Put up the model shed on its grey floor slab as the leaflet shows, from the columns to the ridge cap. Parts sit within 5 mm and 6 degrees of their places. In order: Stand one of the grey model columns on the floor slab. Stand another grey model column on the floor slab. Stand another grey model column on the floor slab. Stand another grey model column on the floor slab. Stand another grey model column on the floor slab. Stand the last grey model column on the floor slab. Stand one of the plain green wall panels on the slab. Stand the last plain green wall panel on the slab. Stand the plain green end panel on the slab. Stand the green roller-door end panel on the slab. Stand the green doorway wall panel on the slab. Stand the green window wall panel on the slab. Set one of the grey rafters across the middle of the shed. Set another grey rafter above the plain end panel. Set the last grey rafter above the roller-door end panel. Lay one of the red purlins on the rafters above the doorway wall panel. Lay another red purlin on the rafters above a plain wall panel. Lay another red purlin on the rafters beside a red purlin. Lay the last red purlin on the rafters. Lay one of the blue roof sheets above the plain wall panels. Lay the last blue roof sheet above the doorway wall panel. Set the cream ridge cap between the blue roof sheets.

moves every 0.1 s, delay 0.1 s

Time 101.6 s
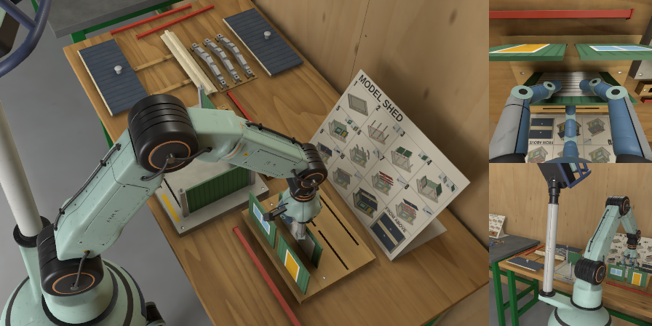C554 R532779405503600502501498600034t500475646i522512647m478513647e465663381

R500502500
hold
Rt500505500i496498500m504497500
hold
Rt500505500i496498500m504497500
Rt500505500i496498500m505498500
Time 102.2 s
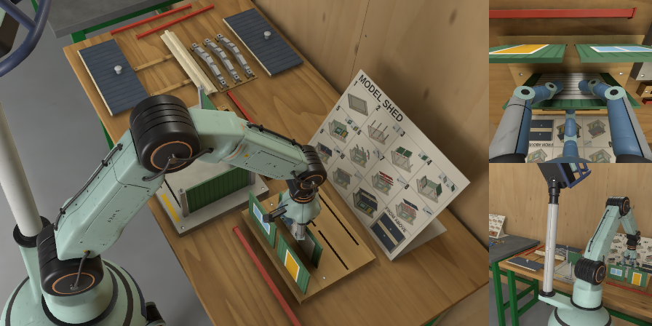C554 R532780405503600502501498600028t500479646i519511647m481511647e466664382

Rt500505500i496498500m505498500
Rt500505500i496497500m505498500
Rt500505500i496497500m505497500
Rt500505500i496497500m505497500
Rt500505500i495498500m505497500
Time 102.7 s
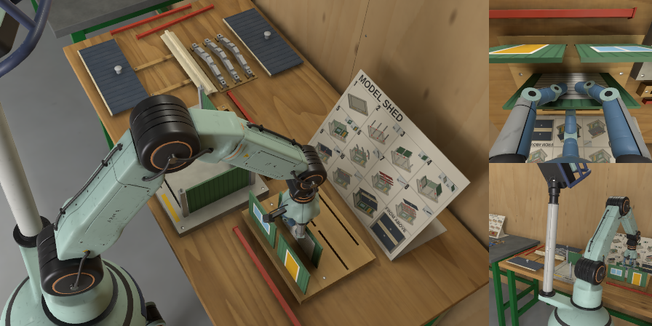C554 R532780405503600502501498600014t500486647i514508647m487508647e466664382

Rt500501500i495498500m501499500
Rt500499500i495497500
Ri495497500
Ri494497499m501499499
Rt500508496i490495494m511494494
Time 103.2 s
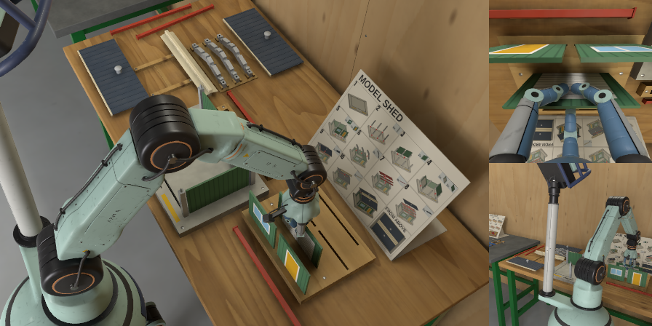C554 R532780405503600502501498600008t500488647i509504648m488507648e466664382

Rt500515492i482491487m520489487
Rt500519489i477488481m527486481
R500499500i478489482
R500492500i479489483m525487482
R500484500
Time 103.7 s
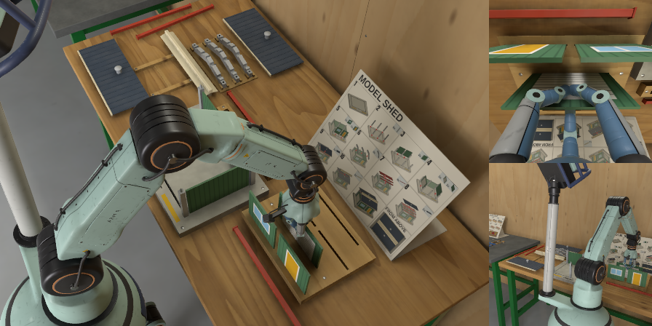C554 R532780405503600502501498600001t500492645i505502646m490505646e466664382

R500476500
R500468500500499500500m525486482
R500459500500497500500
R500451500500495500500
R500446500500492501500
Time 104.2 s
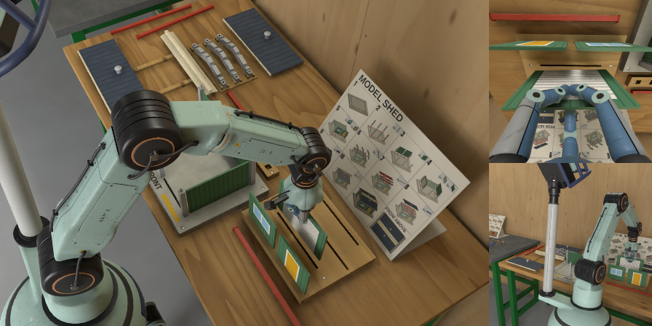C554 R532763405503600503498497600001t500492645i506501646m490505646e460659379

R500444500499489501500
R500448500499488500500
R498450501500488500500
R493457504500489501500
R487464507500490501500
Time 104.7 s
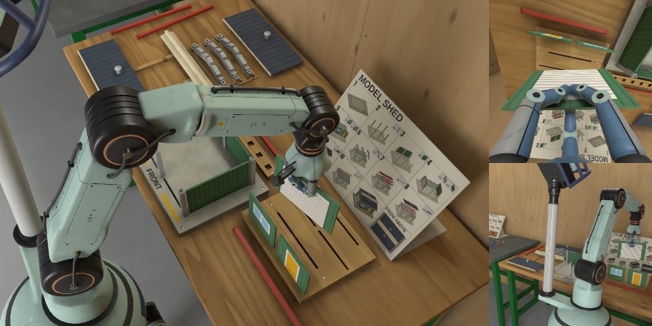C554 R532734405503600503477498597000t500492645i506501646m490505646e451653376

R478474511500491501500
R470484515500491500500
R461494520500489500500
R455501522500488501500
R451505524500487501500
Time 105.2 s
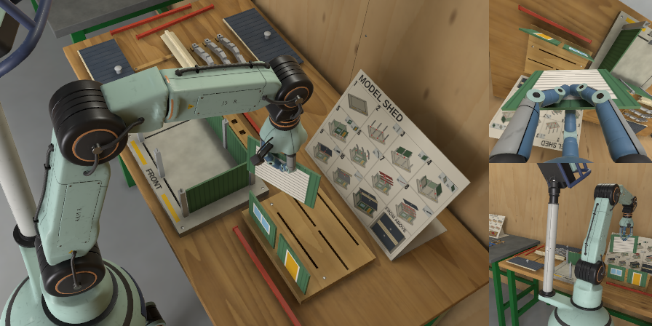C554 R516725413502600503459498591001t500492645i506501646m490505646e439649374

R451506524500487501500
R451507524500487501500
R451507525500487501500
R453507527500487501500
R455507530501487501500
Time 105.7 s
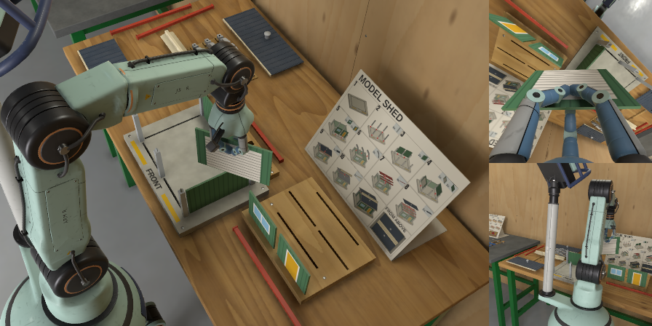C554 R489728425501600502438499579001t500492645i506501646m490505646e426645370

R456507534501487501500
R460507536500487501500
R462508541500487501500
R467508544501487501500
R471508546501487501500
